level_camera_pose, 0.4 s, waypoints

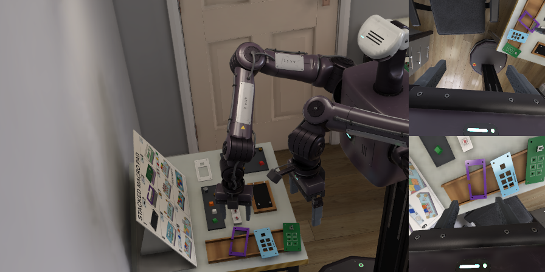R -27 1375 1219, 1 100 1, 99 0 -17, 66. L 153 1091 988, 0 100 0, -33 0 94, 110. Base. Camera 1532, -6 65 76, 100 9 0
R493844555501600501599500483066 L538773497500600500467500594110 B500500500

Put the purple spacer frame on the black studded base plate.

R493873555500600500599500483066
